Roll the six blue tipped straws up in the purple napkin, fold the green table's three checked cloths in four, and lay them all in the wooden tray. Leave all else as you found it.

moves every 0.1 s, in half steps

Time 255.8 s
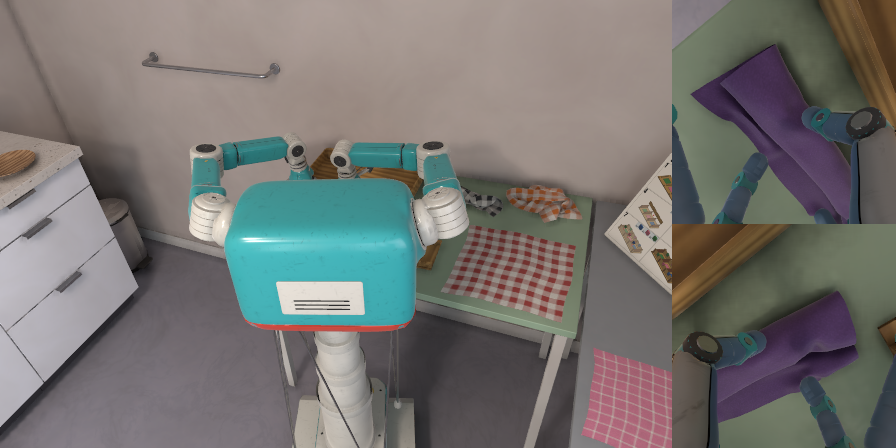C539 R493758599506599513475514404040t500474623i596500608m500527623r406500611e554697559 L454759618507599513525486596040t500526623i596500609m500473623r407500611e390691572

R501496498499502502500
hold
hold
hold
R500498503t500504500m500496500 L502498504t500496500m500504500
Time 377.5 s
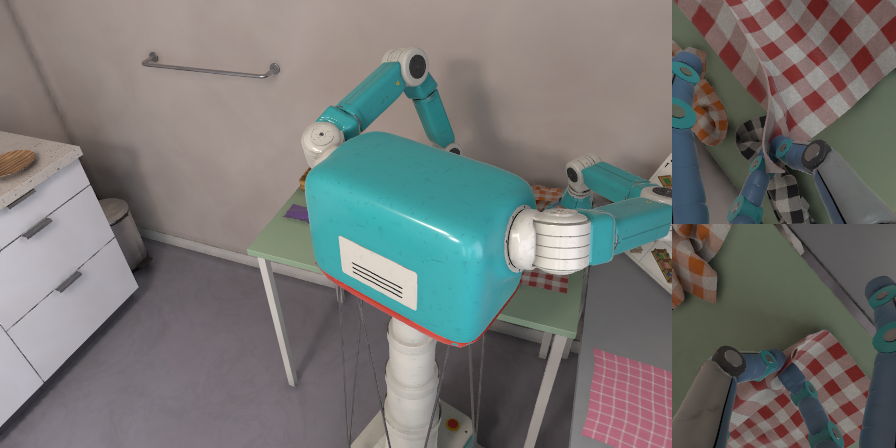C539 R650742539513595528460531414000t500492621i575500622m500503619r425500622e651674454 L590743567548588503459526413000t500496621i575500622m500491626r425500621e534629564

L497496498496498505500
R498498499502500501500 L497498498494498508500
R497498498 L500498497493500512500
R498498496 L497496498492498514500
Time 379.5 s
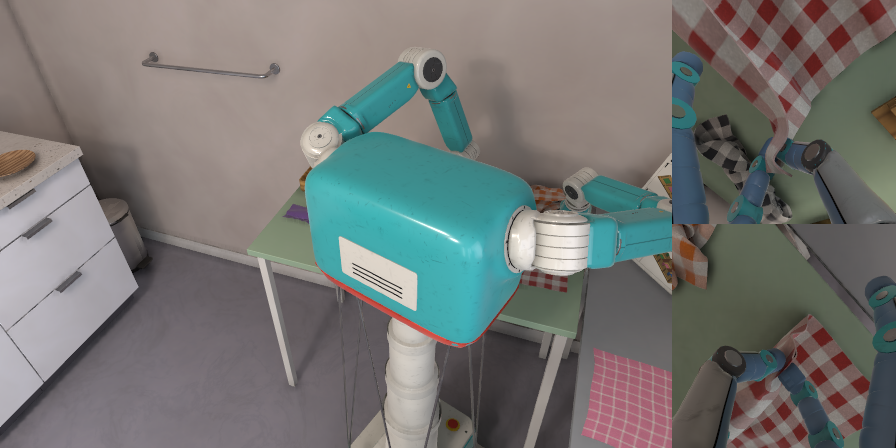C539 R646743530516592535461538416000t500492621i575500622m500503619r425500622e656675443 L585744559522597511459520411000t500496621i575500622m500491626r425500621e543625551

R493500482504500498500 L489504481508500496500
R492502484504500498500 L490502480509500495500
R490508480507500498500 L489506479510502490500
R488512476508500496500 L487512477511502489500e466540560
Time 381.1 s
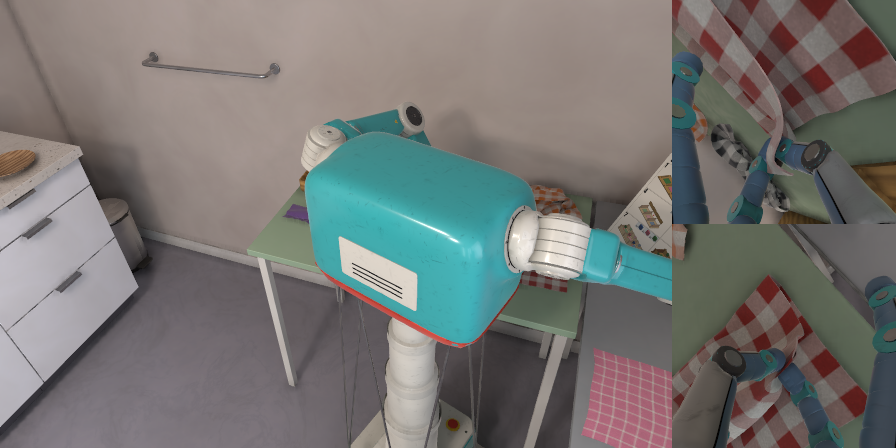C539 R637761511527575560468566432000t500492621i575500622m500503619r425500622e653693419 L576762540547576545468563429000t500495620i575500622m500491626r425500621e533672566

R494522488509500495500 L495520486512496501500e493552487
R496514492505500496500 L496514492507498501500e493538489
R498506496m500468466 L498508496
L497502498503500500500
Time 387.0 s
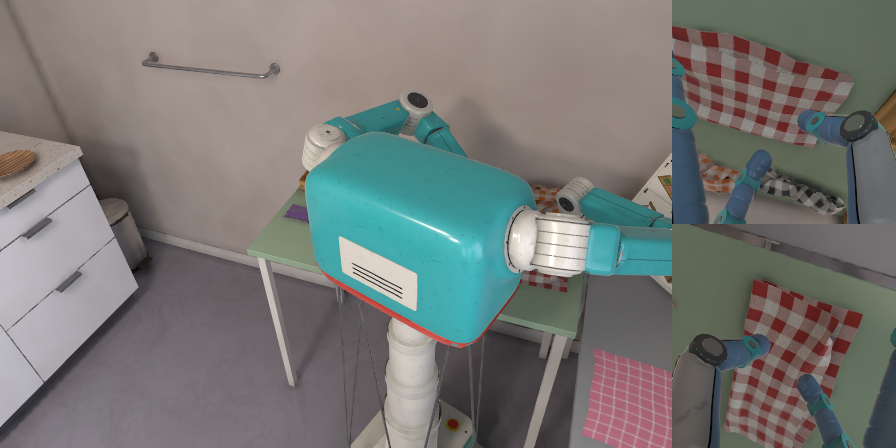C539 R636740512516595528420529448032t500477623i596500608m500523623r404500609e657680431 L582740518519595524420529448032t500523623i590500614m500477623r407500612e538661563

R500478526491518511500 L516476492496516515500
R503478525493518512500 L516476492496516515500
R500478526493518512500 L519476492495516514500
R491480531493520509500 L521478493493516512500
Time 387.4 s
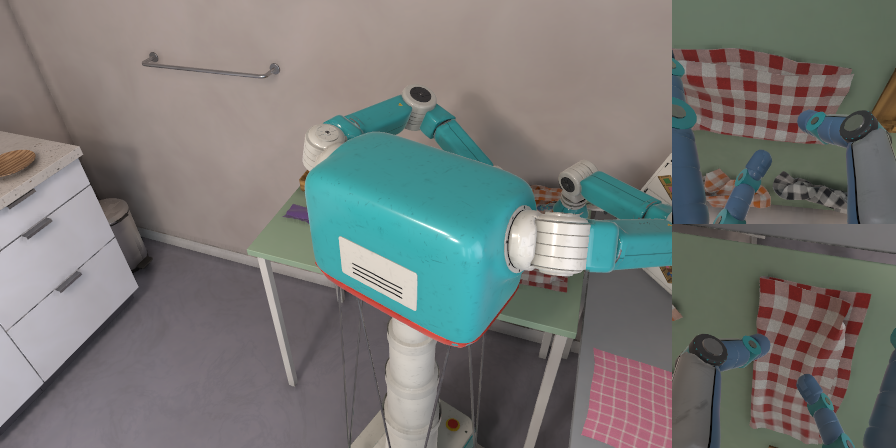C539 R637735518510597520411518458032t500477623i596500608m500523623r404500609e656678439 L586736517511598519411518458032t500523623i590500614m500477623r407500612e541656561

R479484537494520505500 L521482493493518509500
R471486538492520504500 L521486496495520506500
R468486538494520505500 L521486496494522505500
R469486540494520505500 L522486494494522505500
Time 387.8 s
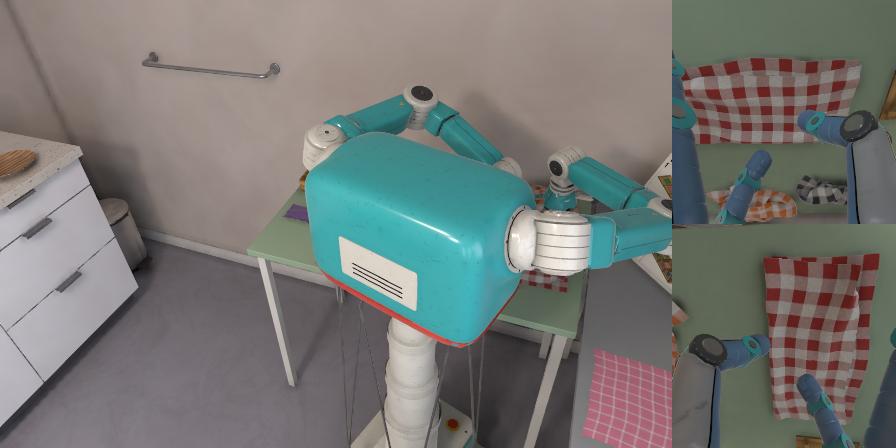C539 R631733526508599514405511471032t500477623i596500608m500523623r404500609e652678450 L591733515507599513405510472032t500523623i590500614m500477623r407500612e542656560

R469486540494520505500 L521486496494520505500
R467486540494522505500 L521486496492520504500
R468484541494522505500 L522486494492520504500
R469486540494520505500 L521486496494520505500
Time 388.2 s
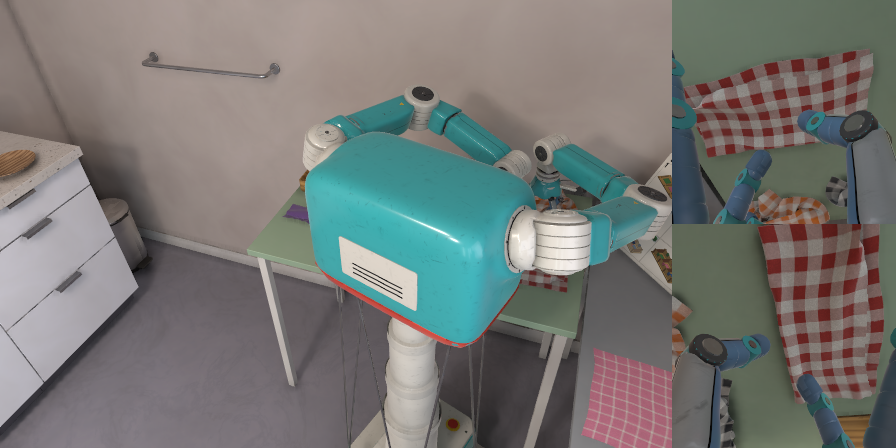C539 R626731534505600508401506485032t500477623i596500608m500523623r404500609e645678462 L595730515505600507401506484032t500523623i590500614m500477623r407500612e543656559

R468486538494520505500 L522486497494520505500
R470486535495518504500 L521488496494520505500
R474486533495516504500 L516488495495518504500
R480490525496514502500 L514490495496514502500
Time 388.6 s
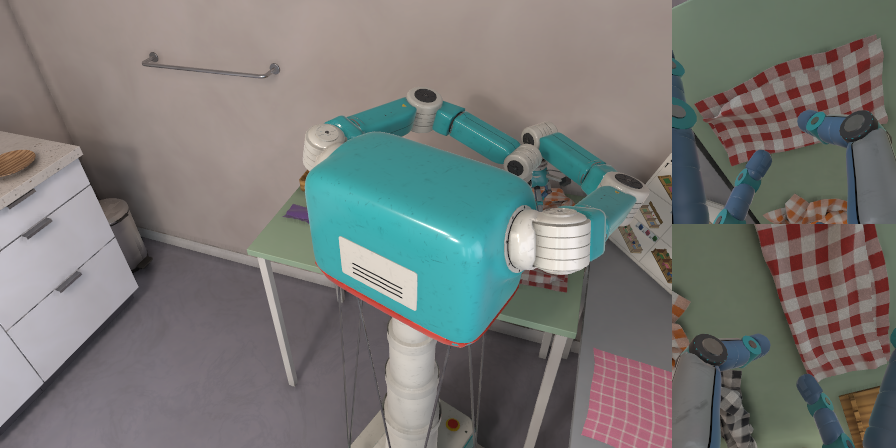C539 R619728544502600502400502501032t500477623i596500608m500523623r404500609e637676473 L600728514501600501400501501032t500523623i590500614m500477623r407500612e544657557

R485492516498510503500 L510492497496508502500
R492494507 L504494498499504502500
hold
hold
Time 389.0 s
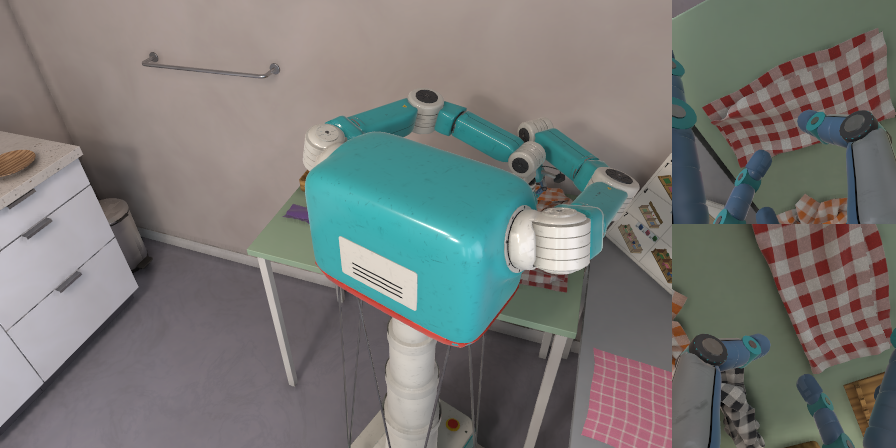C539 R617727546500600500400500505032t500477623i596500608m500523623r404500609e634675475 L602727513500600500400500505032t500523623i590500614m500477623r407500612e545657556

hold
R500500500 L498502499
R500512500e497520500 L498512499e498532503
R498526499e494542501 L500526497e495562504
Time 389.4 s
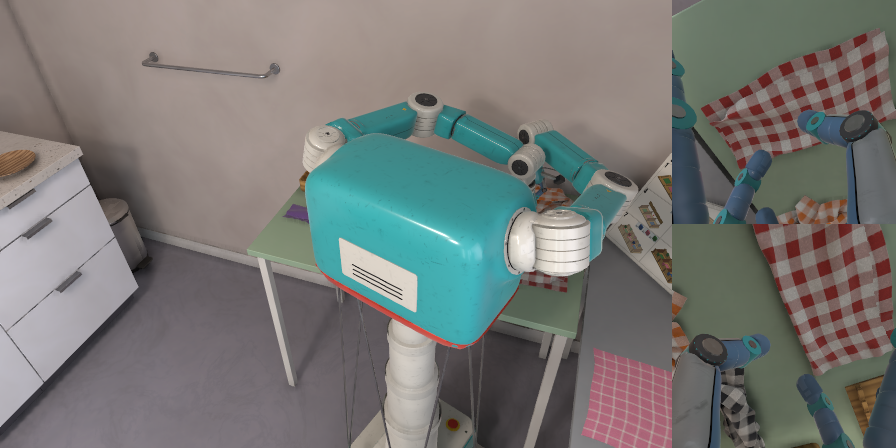C539 R617728546500600500400500505032t500477623i596500608m500523623r404500609e634677475 L602728513500600500400500505032t500523623i590500614m500477623r407500612e545659556

R498540499e496554499 L498540499e495574504
R498548499e494558501 L500548500e496578502
R497548498e496556499 L498546499e497574500
R498538499e497548500 L498538499e497562500
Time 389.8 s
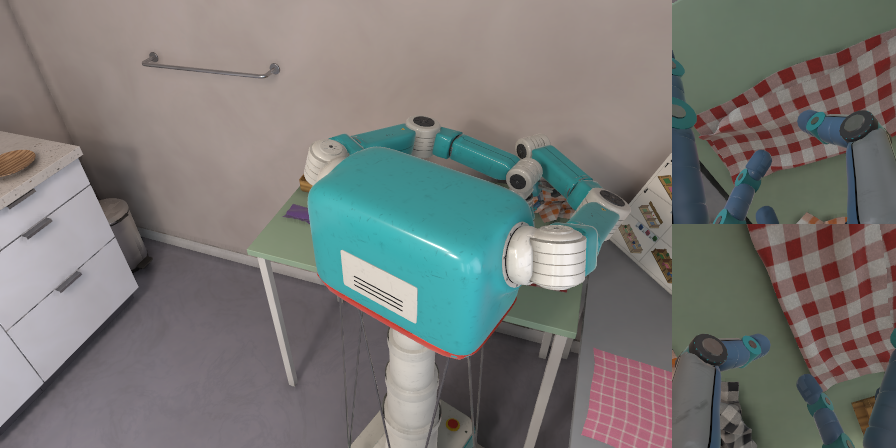C539 R617740546500600500400500505032t500477623i596500608m500523623r404500609e633689475 L602740514500600500400500505032t500523623i590500614m500477623r407500612e544676556

R498532499e499544502 L498534499e499554502
R498536499e499546502 L500536497e500556500
R498540499e499548502 L500540497e498560499
R500536497e500546500 L498536499e498556499
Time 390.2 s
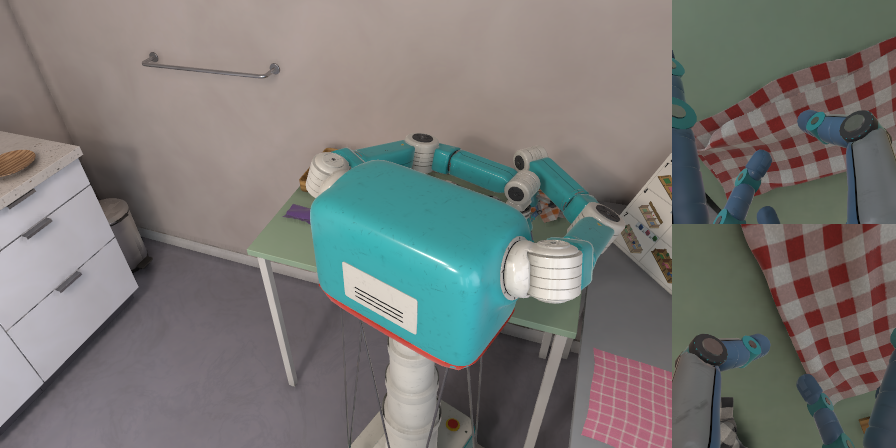C539 R617749546500600500400500505032t500477623i596500608m500523623r404500609e632699475 L602749513500600500400500505032t500523623i590500614m500477623r407500612e543689556

R500532497e499542502 L498534499e497552500
R498530499e499540502 L498532499e498550499
R498530499e499540502 L500530497e498552499
R498524499e500540503 L498524499e498552499
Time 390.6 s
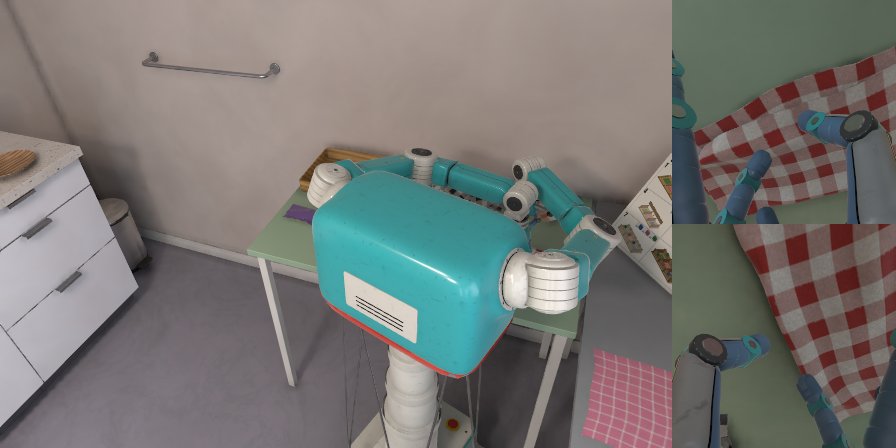C539 R617756546500600500400500505032t500477623i596500608m500523623r404500609e632708475 L602756513500600500400500505032t500523623i590500614m500477623r407500612e543700556

R498510499e500528503 L498510499e500542500
Re500512503 Le500522500
hold
hold
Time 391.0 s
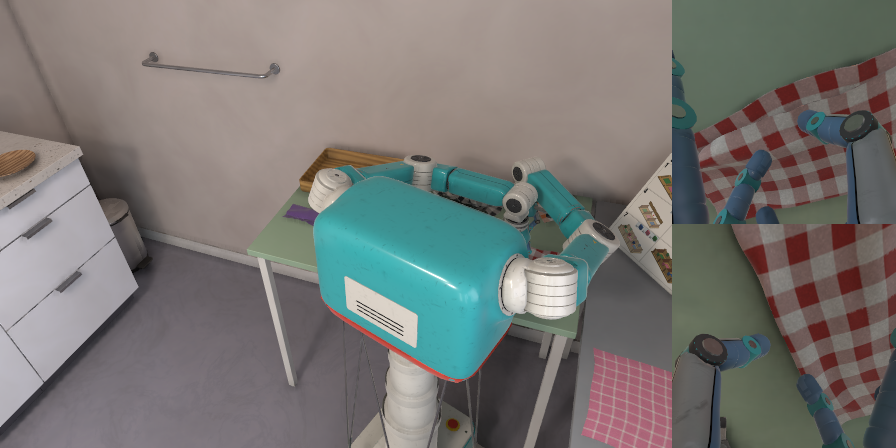C539 R617757546500600500400500505032t500477623i596500608m500523623r404500609e633712475 L602757513500600500400500505032t500523623i590500614m500477623r407500612e543706556

hold
R498504496 L500504497500504500500
R496508492500498500500 L501510496500506500500
R494514488500496500500 L501516496500508500500
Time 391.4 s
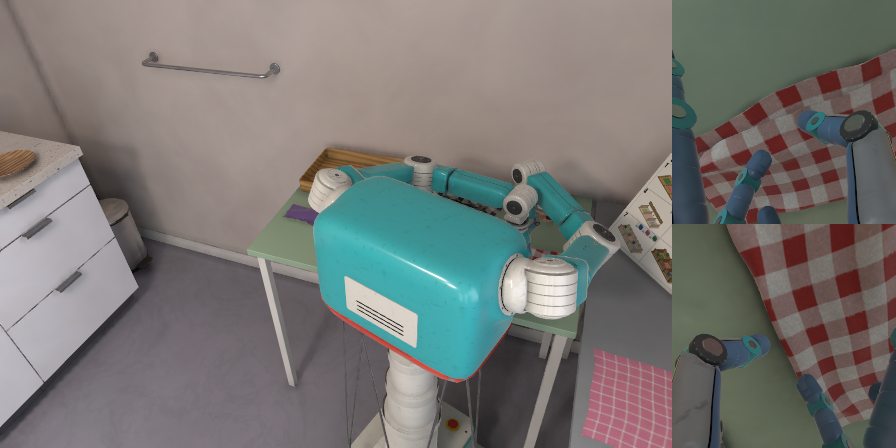C539 R616759545500600500400500504032t500477623i596500608m500523623r404500609e633713475 L602759513500600500400500508032t500523623i590500614m500477623r407500612e543706555

R493518487500496500500 L499520494500510500500
R493524487498496499500 L499526494500512500500
R493526487498496499500 L502530494500510500500
R493528492500496500500 L501530496
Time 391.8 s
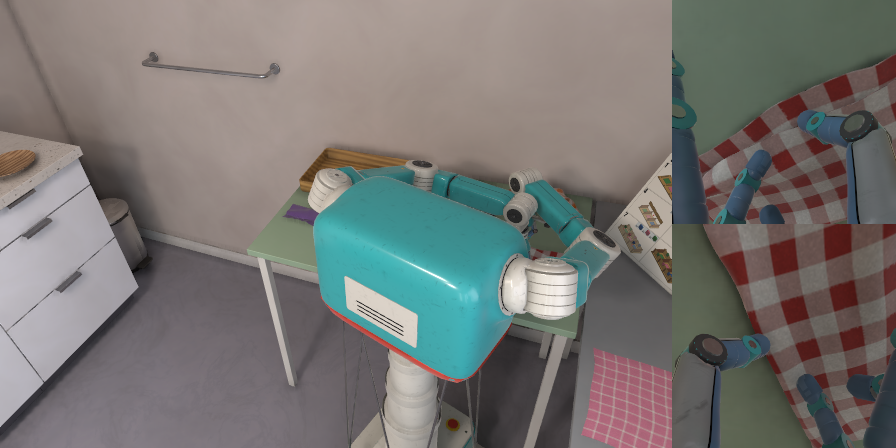C539 R615764543501600500400501501032t500477623i596500608m500523623r404500609e633716473 L602765512499600500401499516032t500523623i590500614m500477623r407500612e543709554

R498530496 L498530499
R498524499 L498524499
R498516499 L498516499
hold
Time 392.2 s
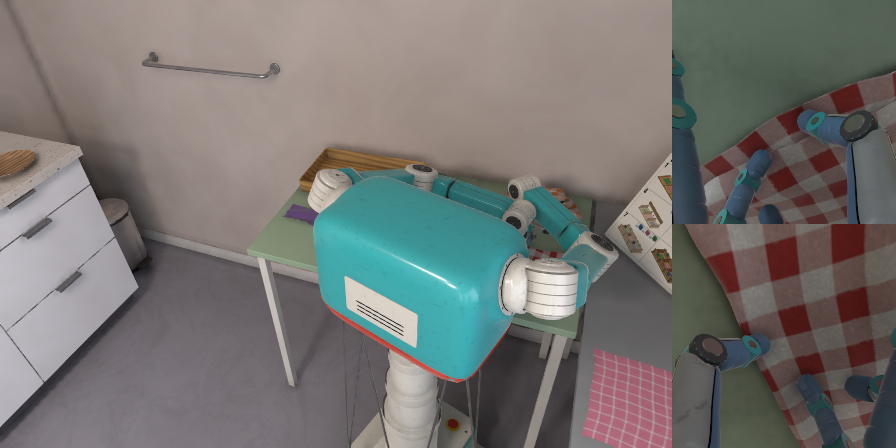C539 R615770543501600500400501500032t500477623i596500608m500523623r404500609e632719472 L602770512499600500401499516032t500523623i590500614m500477623r407500612e543712553

L498500499
R498498499
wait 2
R498500499 L498500499
R498502499 L498502499
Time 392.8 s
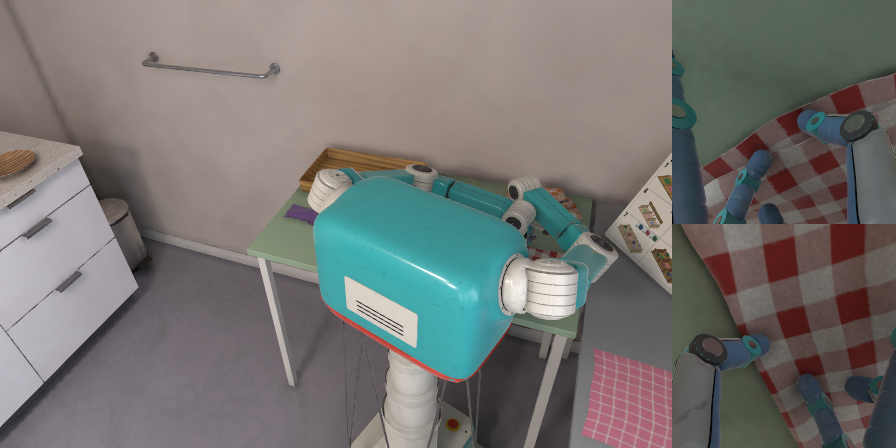C539 R615770543501600500400501501032t500477623i596500608m500523623r404500609e632719472 L602771512499600500401499515032t500523623i590500614m500477623r407500612e542712553

R500504497 L498504499
R501504498 L500504497
R501504498 L501504498
L500504500
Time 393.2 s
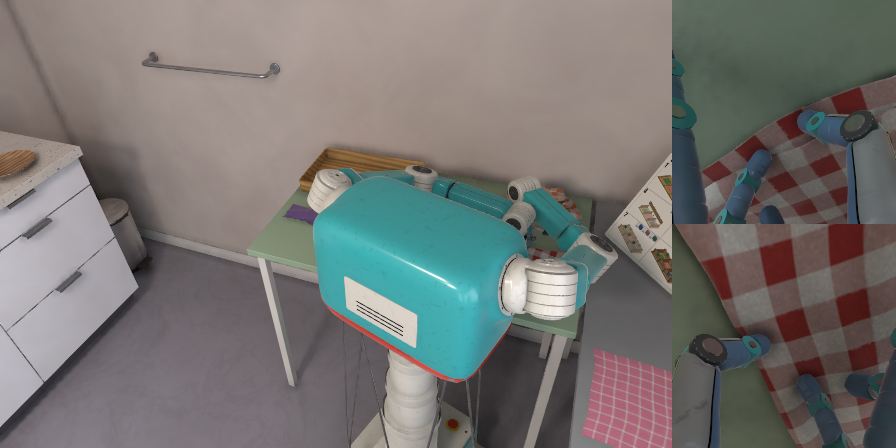C539 R615770543500600500400500500032t500477623i596500608m500523623r404500609e632719472 L602771512499600500401499516031t500522623i590500614m500478623r407500612e542712553

Rm500500501 L500506500
Rt500501500
Rt500504498i498500502m500495498r501500501 L500504500m500499501
R501504498t500508497i495500504m500489496r505500504
Rt500506498i495500504m500491497
Ri495500504r505500504
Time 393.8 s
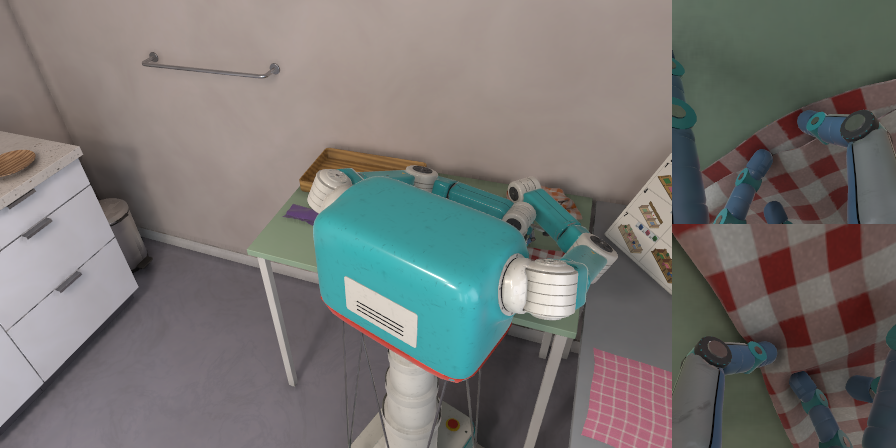C539 R615771543501600500400501501017t500484620i592500612m500514620r408500612e632719472 L602772512499600500401499516031t500522623i590500614m500478623r407500612e543713552

R498500499t500500501i495500504m500500501r505500504
Ri495500504m500502501r505500504 Lm500498501
Rt500501500m500499500r505500504 Lt500496500i506500495m500503501
R498502499t500512494i499500501m500484491r503500502
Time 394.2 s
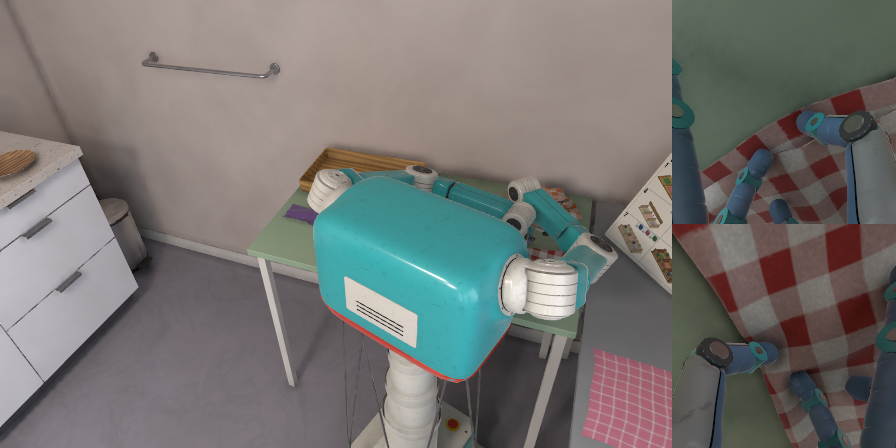C539 R615771543501600500400501501015t500485620i587500616m500514620r413500616e632719472 L602771512500600500401500516027t500521623i592500612m500479623r407500612e543713552

Rt500522486m500471478 L497504500t500496500m500504500
Rt500525482i499500501m500468471r502500501 L497504500500500500500t500496500m500504500
R500500500t500520485m500473476r504500502 L497502500t500496500m500504500
R500502500i498500501r505500503 Lt500496501m500504501
